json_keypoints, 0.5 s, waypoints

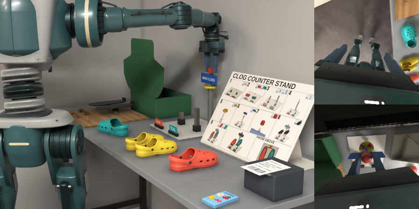R 429 -661 1051, 0 0 -100, -79 -62 0, 34. L 272 51 1078, 0 0 -100, 0 -100 0, 110. Base. Camera -1431 -455 1294, 98 1 -21, 1 -100 -1
{"right": {"points": [428.6, -661.4, 1171.2, 449.9, -644.2, 1051.2, 407.1, -677.8, 1051.1]}, "left": {"points": [271.4, 50.6, 1197.6, 271.7, -14.4, 1077.6, 271.4, 115.6, 1077.6]}, "base": [0.0, 0.0, 0.000]}

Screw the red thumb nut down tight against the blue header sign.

{"right": {"points": [428.5, -661.2, 1171.4, 451.0, -660.3, 1051.5, 406.6, -661.4, 1051.4]}, "left": {"points": [271.4, 50.7, 1197.4, 271.6, -14.4, 1077.4, 271.3, 115.6, 1077.4]}, "base": [0.1, 0.3, 0.000]}
